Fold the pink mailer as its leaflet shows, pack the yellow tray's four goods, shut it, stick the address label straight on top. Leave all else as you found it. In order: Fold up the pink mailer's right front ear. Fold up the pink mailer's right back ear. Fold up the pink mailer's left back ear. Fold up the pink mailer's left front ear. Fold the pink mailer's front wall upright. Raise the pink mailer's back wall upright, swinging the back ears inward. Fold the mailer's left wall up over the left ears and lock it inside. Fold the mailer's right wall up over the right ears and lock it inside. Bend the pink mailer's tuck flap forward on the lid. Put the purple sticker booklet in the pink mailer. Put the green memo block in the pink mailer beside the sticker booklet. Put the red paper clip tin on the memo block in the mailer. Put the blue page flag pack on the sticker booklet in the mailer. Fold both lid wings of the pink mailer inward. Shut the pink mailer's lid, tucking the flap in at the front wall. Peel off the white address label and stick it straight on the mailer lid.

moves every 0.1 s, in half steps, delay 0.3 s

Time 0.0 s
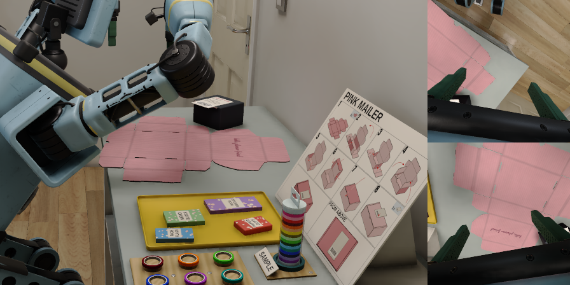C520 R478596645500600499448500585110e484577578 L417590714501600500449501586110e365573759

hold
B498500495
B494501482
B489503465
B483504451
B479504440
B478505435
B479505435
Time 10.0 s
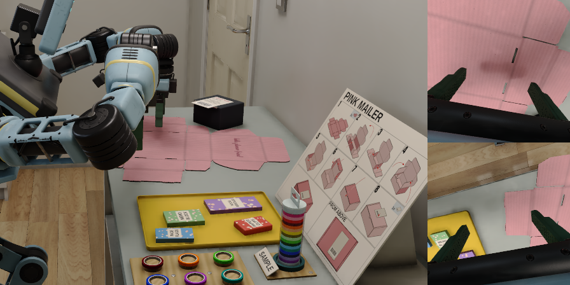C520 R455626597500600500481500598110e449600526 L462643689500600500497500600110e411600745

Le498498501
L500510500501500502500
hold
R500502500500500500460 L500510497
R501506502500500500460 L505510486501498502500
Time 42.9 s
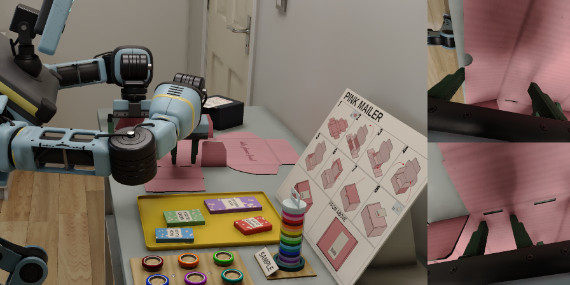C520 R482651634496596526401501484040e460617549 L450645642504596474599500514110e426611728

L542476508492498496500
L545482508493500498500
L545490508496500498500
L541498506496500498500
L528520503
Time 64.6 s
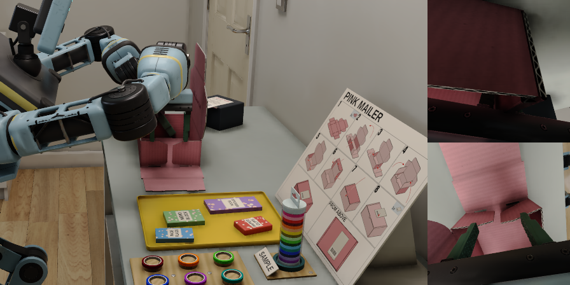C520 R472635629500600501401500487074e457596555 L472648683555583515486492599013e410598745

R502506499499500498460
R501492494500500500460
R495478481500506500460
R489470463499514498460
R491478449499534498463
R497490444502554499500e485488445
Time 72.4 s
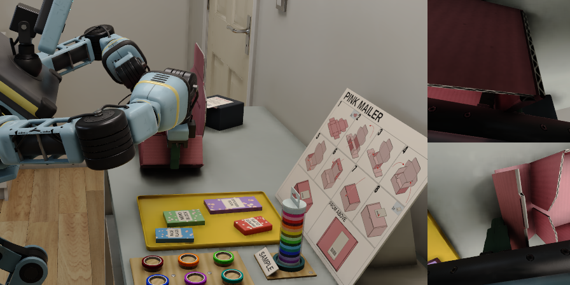C520 R477643607497598522487478597000e449601525 L472648683554583514486492599013e410597746

hold
R501502504503500500540
R505504486511500501540
R508508461527498505540e465528436
R509504450535500506533
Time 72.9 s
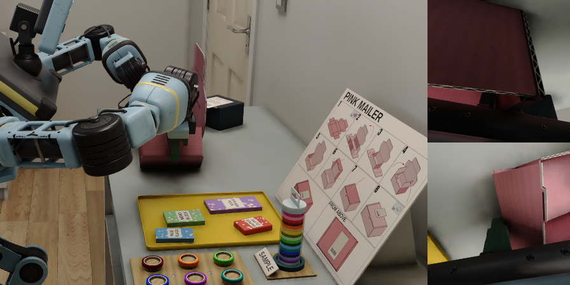C520 R477640610495595532487468594000e449603524 L472648683554583514486492599013e410597746

R508498458534500504500
R505490483524500504500
R501482507512500503500
R497476528
R495476542
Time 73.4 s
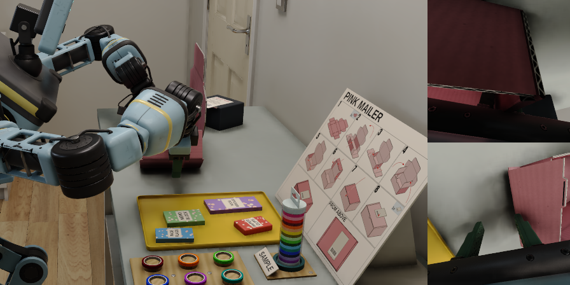C520 R478641601493585552487448584055e441610510 L472648683554583514486492599013e410597746

R495480552
R494486558
R492490562e524484537
R492492565e524484540
R492496562e523486543
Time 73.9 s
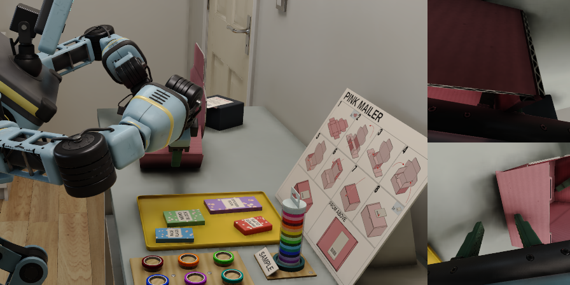C520 R477635609492582556488443581055e444608514 L472648683554583514486492599013e410597746

R493498556e520490538
R495502545497500500500e518486539
R496506534490500497500e514486535
R500510523479502493500e514478540
R501512514471504489500e511466547
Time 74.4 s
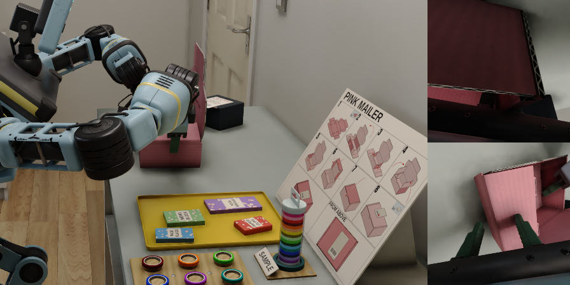C520 R475633626492582556488443581055e451604527 L472648683554583514486492599013e410597745

R502518509466506483500e507456548
R501522504466506476500
R504522502468506472500
R510524500471506469500
R514526499475506469500
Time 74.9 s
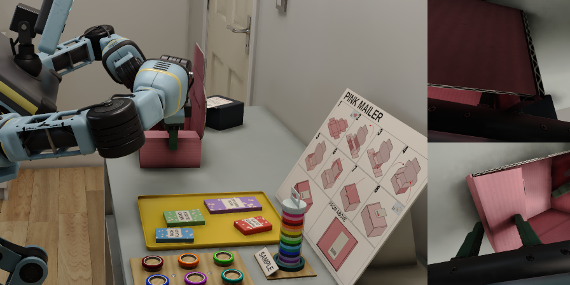C520 R474636631502593536486465593055e454594539 L472648683554583514486492599013e410597745

R515526496478506466500
R516522495483504465500e506502523
R518518494486502465500
R521516494488500466500
R521510494490498467500
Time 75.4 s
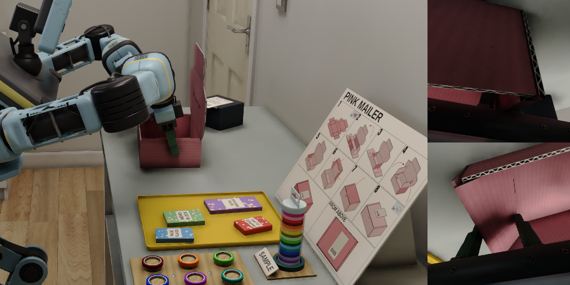C520 R476643631532594512486492599055e454589548 L472648683554583514486492599013e410597745

R515506490489498476500
R510502487488500484500e502500509
R505500491491500492500e503506508
hold
hold
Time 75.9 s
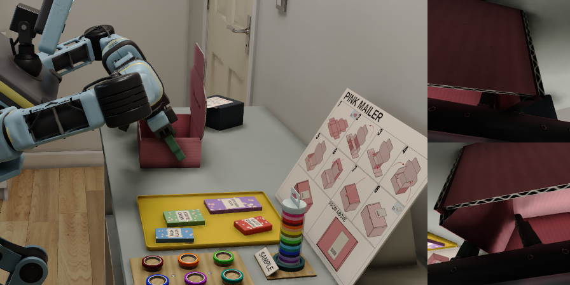C520 R480645629555583503485506599055e454588552 L472648683554583514486492599013e410597745

R502502499500502500460
R502502499500502500460
R503502498498500501460
R503502495498500501471
hold
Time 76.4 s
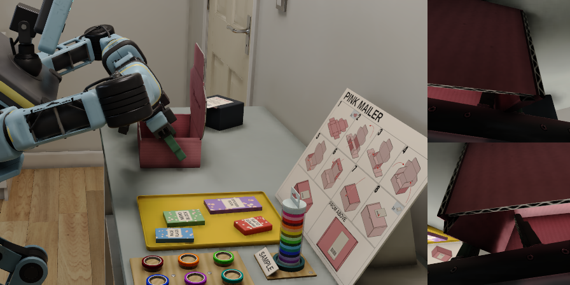C520 R481645629558581501486510598040e455589553 L472648683555583514487492599013e410597745

hold
hold
R498506504
R498510501496502501494
R498518501
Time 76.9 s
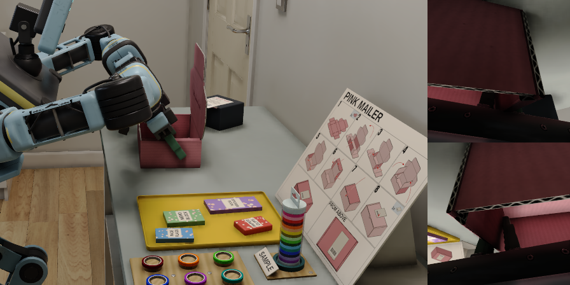C520 R481645627558581502485508598015e455590550 L472648683554583514487492599013e410597745

R499526498
R499534498493502501500
R498540501
R498544501491502502506
R498544501
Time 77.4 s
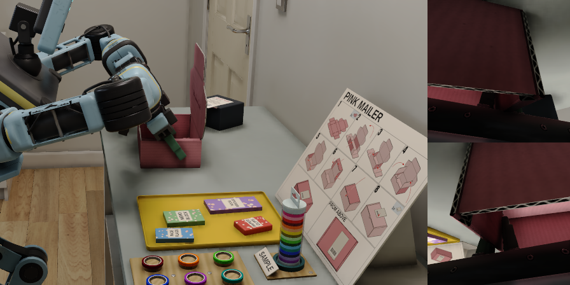C520 R481646627559581503485507599013e455591549 L472648683554583514487492599013e410597745

R498544501
R500546500
R501544502
R501542502
R501530502
